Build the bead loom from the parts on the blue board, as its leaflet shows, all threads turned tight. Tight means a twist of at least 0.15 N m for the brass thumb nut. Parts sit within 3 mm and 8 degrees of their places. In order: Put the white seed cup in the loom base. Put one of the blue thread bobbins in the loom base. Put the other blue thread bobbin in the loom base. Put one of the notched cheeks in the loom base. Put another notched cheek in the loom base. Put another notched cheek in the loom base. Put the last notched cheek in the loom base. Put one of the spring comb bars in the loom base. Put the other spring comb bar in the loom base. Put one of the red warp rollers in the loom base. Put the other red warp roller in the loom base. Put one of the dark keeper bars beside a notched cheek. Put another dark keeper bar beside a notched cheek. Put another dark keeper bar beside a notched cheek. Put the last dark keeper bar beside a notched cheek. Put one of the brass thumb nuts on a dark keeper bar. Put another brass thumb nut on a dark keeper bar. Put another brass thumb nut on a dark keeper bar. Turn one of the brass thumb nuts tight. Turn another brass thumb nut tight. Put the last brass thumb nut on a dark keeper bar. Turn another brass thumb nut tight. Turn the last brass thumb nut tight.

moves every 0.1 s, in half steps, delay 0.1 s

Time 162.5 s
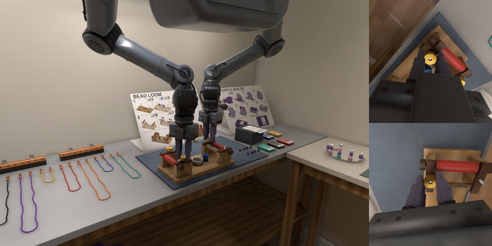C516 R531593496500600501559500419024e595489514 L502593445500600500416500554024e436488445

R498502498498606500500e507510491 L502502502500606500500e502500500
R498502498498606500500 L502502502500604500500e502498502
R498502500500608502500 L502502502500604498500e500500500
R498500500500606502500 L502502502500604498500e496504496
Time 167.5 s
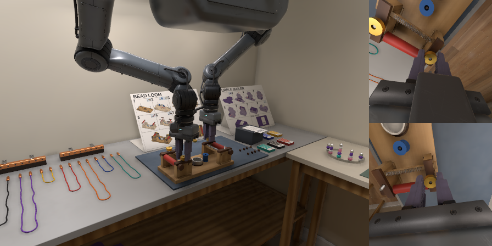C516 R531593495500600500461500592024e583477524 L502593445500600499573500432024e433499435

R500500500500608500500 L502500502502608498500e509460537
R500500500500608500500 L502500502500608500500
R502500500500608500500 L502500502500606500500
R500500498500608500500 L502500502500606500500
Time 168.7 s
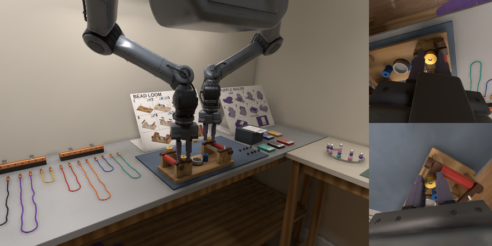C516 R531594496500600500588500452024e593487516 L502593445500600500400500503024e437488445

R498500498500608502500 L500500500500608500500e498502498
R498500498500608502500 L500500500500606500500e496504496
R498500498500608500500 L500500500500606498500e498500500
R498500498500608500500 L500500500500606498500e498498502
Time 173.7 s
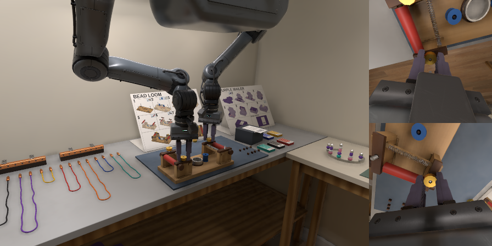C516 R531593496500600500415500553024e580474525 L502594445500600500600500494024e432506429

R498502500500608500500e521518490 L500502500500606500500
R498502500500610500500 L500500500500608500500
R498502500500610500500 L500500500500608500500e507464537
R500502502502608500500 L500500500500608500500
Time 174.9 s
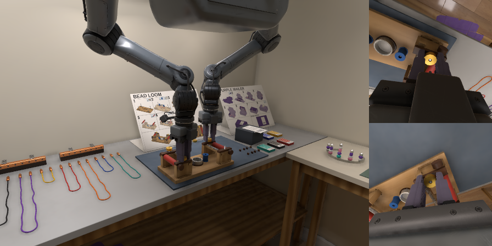C516 R531594495500600500599500511024e591485518 L502594445500600500419500442024e437489445

R500500502500608500500 L500500502500608500500e498504498
R500500502500608500500 L500500502500608500500e500500500
R500500502500608500500 L500500502500606500500e500496502
R500500502500608500500 L500500502500606500500e498500500
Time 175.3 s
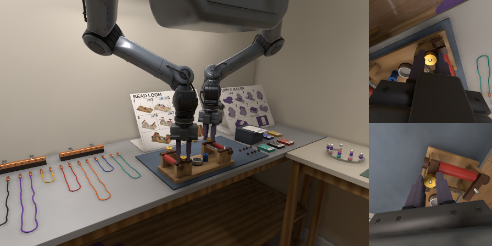C516 R531594496500600500576500435024e594488515 L502594445500600500402500519024e437489445

R500500502500608500500 L500498502500608500500e496502498
R500500502500606498500 L502498502500608498500e498500500
R500500500500606498500 L502498502500608498500e500498500
R500500500500608500500 L502500502500608500500e498502498
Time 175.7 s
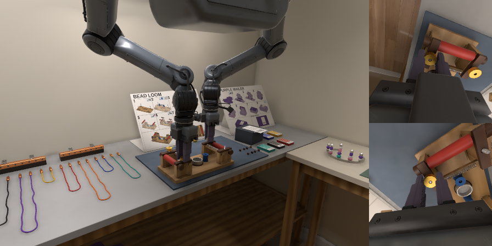C516 R531594496500600500504500400024e596491512 L502594445500600500448500585024e436489445

R500500500500608500500 L502500502500606500500e498502498
R500500500500608500500 L502498502500606498500e498498500
R500500500500608500500 L502498500500608498500e498496502
R500500500500608500500 L502498500500608500500
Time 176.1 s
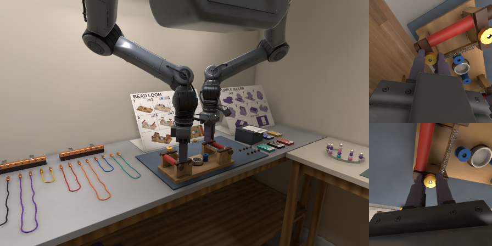C516 R531594496500600500429500429024e598494509 L502594445500600500526500596024e436489445

R500500500500600500510 L502498500500600500510
R500500500500560500507 L502498500500560500507
R500500500500510500500 L502498500500510500500
R500500500500454500500 L502498500500454500500
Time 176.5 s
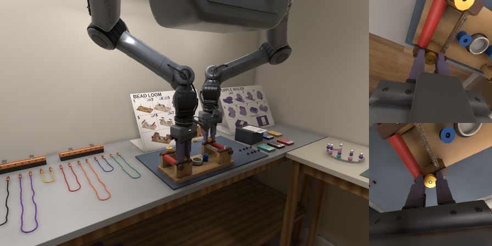C516 R531594496500600500406500467034e599495507 L502594445500600500566500575024e439485448

R500500500500412500500e493486515 L500498500500412500500e477538470
R500500500500396500500 L496500500500396500500
R500500500500394500500 L498502500500394500500
R500500500500392500500 L500502500500394500500
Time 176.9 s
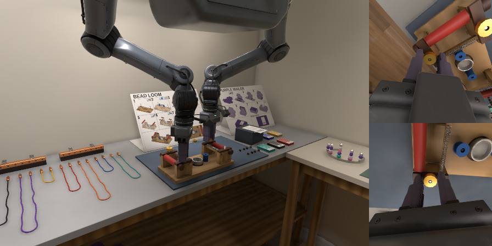C516 R531594496500600500452500412031e597493510 L502594445500600500498500600031e435493441

R500500500500392500500e493484515 L500500500500392500500
R500500500500394500500 L498500500500392500500
R502500500500394500500 L498500500500394500500
R500502500500392500500 L500500500500394500500
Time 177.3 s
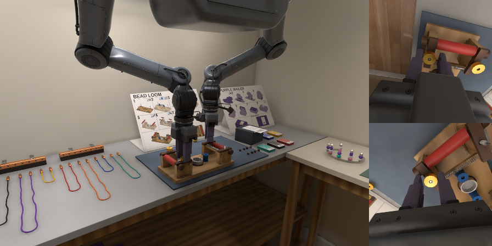C516 R531594496500600500531500405031e595490513 L502594445500600500426500567031e432501433

R500500500500392500500 L502500500500392502500e501518484
R500500500500394500500e489482515 L500502500500392502500e502502500
R500500502500392500500 L500500502500394500500e500498502
R500500500500392500500 L500500500500394500500e500500500
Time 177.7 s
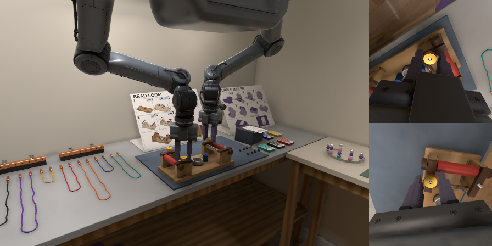C516 R531594496500600500591500459031e593487516 L502594445500600500400500491031e432503431

R500500498500394500500 L500500498500392500500e500500500
R500500500500394500500 L502500500500394500500e500500500
R498500500500392500500 L498500500500394500500e500498502
R498500500500392500500 L500500500500392500500e502500502
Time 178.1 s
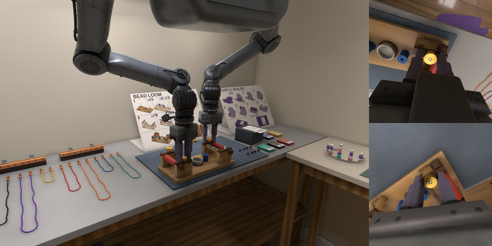C516 R531594496500600500592500538031e590484519 L502594445500600500438500421031e432503431

R500500500500394500500 L500500500500392500500e502502500
R502500500498394500500 L500500500500392500500e502500500
R500500500498392500500 L500500500500394500500e502500500
R500500500500392500500 L500500500500394500500e502502498
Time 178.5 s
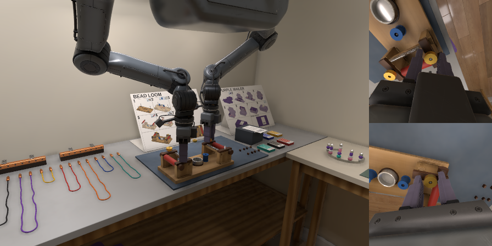C516 R531594496500600500535500594031e587480521 L502594445500600500516500401031e432503431

R500500500500394500500 L500500500500392500500e502500500
R500500500500394500500 L500500500500392500500e500500500
R500500500500394500500 L500498500500394500500e500500500
R500500500500392500500 L500500500500394500500e500500500
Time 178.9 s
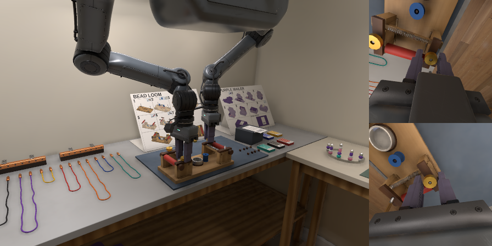C516 R531594496500600500456500590031e582477524 L502594445500600500583500444031e432504431

R500500500500392502493 L500500500500392500493
R500500500500394500500 L500500500500392500500e501526472
R500500498500402500500 L500500498500400500500
R498500502500438500500 L498500500500440500500
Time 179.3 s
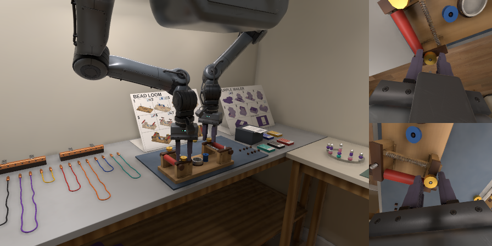C516 R531594495500600500405500531028e578473526 L502594445500600500598500521025e433508426

L498500500500480500495
R500500500500498500495
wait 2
R500500500500500500500
hold
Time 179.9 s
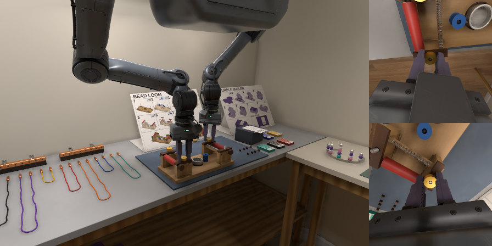C516 R531594496500600500402500522024e577473526 L502594445500600500596500530024e433509425

hold
R500500500500546500500 L498502502500546500500
R500500500500592500500 L498502502500592500500e497470532
R500500500500606500500 L498502502500608500500
R500500500500606500500 L498502502500608500500
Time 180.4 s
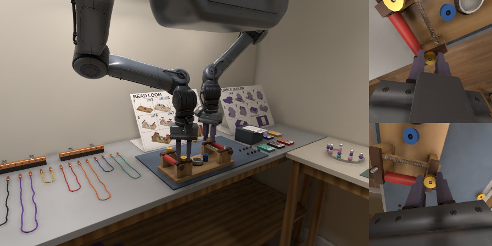C516 R531594496500600500428500569024e581476524 L502594445500600500597500476024e432504430

R500500500500608500500 L498502502500610500500e504464539
R500500500500608500500 L498502502502610500500
R498500500500606500500e515514491 L498502502502610500500
R498500500500606500500 L498500502502608502500
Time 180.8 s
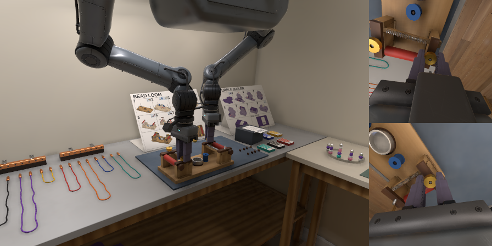C516 R531594496500600500501500600024e585479522 L502594445501600500549499413024e433497438

R500500500500608500500 L498500502502610502500e518458540
R500500500500608500500 L498500502500610500500
R500500500500608500500 L498500502500610500500e510478517
R500500500500608500500 L498500502502610500500e502496502
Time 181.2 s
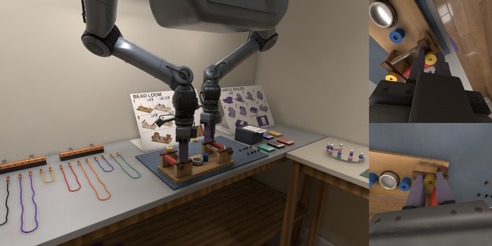C516 R531594496500600500575500567024e589483519 L502594445500600499469500405024e436489444

R500500500500606500500 L498500502502608500500e504496504
R500500502500606500500 L498500502502608500500e503494506
R500500502500608500500 L498500502502608500500e502500500
R500500502500608500500 L498500502500608500500e500502498
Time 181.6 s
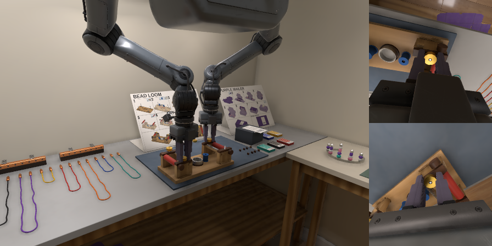C516 R531594496500600500600500491024e592486517 L502594445500600500409500458024e436489445

R500500502500608500500 L498500502500608500500e502500500
R500500500500608500500 L500500502502608500500e502498502
R500500500500606500500 L500500502502608500500e500502498
R500500500500606500500 L500500502500608500500e498502498
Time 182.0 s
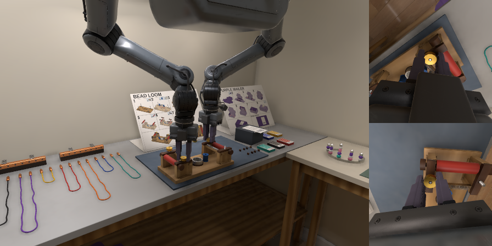C516 R531594496500600500561500421024e595489514 L502594445500600500408500538024e436489445

R500500500500608500500 L500500502500608500500e500498500
R500500500500608500500 L500500502500608500500e500498502
R500500500500608500500 L500500502500608500500e498502500
R500500500500608500500 L500500502500606500500e498502498
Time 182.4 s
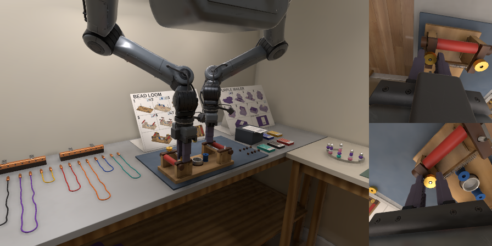C516 R531594496500600500483500401024e597492511 L502594445500600500466500594024e437489445

R500500500500606500500 L500500502500606500500e500498500
R500500500500606500500 L500500502500608500500e500496502
R500500500500608500500 L500500502500608500500
R500500500500600500510 L500500502500600500510
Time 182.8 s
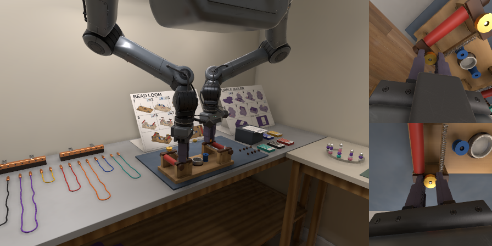C516 R531594496500600500417500445024e599495508 L502594445500600500545500589024e438487446

R500500500500560500507 L500500502500560500507
R500500500500510500500e498498504 L500500502500510500500
R500500500500456500500e493490513 L500500502500456500500
R498498502500412500500 L500500500500414500500
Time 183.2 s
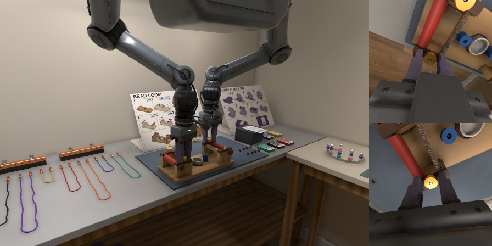C516 R531594496500600500411500455034e599495508 L502594445500600500555500584034e438486447

R500498500498396500500 L498500498500396500500
R500500500500394500500 L500500498500392500500
R500500502500392500500 L500500500500392500500
R500500500500392500500 L500500500500394500500
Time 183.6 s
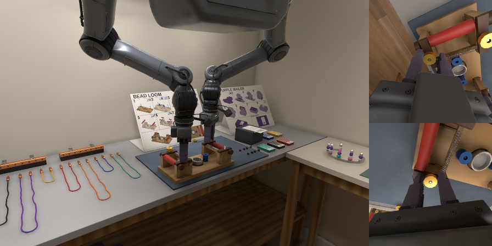C516 R531594496500600500471500404031e597493510 L502594445500600500477500597031e434495440

R500500500500394500500e489484515 L500500500500394502500
R500500500500394500500 L500500498500392502500
R500500502500392500500 L500500500500392500500
R500500500500392500500 L498502500500394500500e496522478
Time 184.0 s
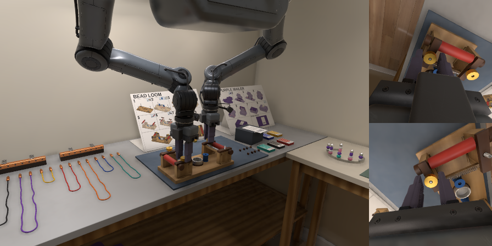C516 R531594496500600500550500414031e595489513 L502594445500600499413500550031e432503432

R500500498500392500500 L500500500502394500500e500506496
R500500500500394500500 L502500502502394500500e502504496
R500500500500394500500 L500500500500392500500e502500498
R500500500500392500500 L500500500500392500500e502496504
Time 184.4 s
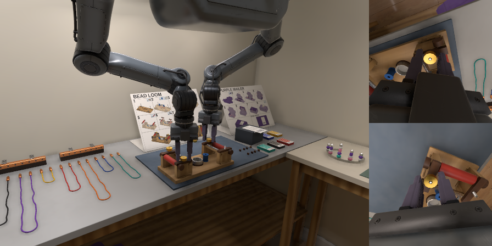C516 R531594496500600500598500478031e592487516 L502594445500600500404500470031e432504431

R500500500500392500500 L500500502500394500500e502502500
R500500500500394500500 L500500500500394500500e500502498
R500500500500394500500 L500500498500392500500e502498502
R500500502500394502500 L500498500500392500500e500502498
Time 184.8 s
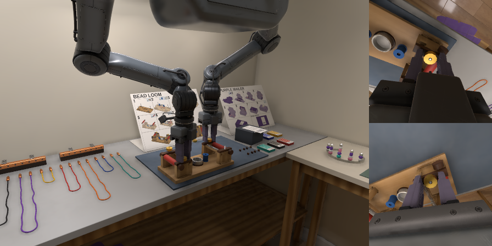C516 R531594496500600500583500556031e590484519 L502594445500600500456500410031e432504431

R500500500500392500500 L500500500500394500500e500502500
R500500498500392500500e481482514 L500500500500394500500e502498504
R498498500498394500500 L500500500500392500500e500502498
R500498502500394500500 L500500500500392500500e500500498
